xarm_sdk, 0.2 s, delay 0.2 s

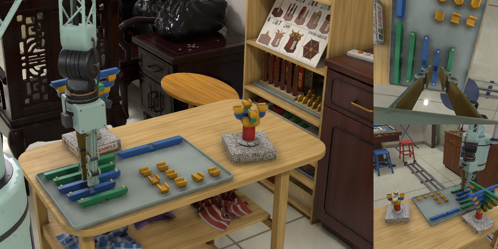R 420 384 74, 1 0 -100, 3 -100 0, 28. Base. Camera -79 -1015 923, 46 78 -43, 86 -51 -1
arm.set_servo_cartesian([420.4, 384.3, 74.2, -180.0, -0.4, 2.0])
arm.set_gripper_position(133)
base.move(0.0, 0.0, 0.0)

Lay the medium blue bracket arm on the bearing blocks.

arm.set_servo_cartesian([421.0, 384.5, 72.5, -179.9, 0.0, 1.9])
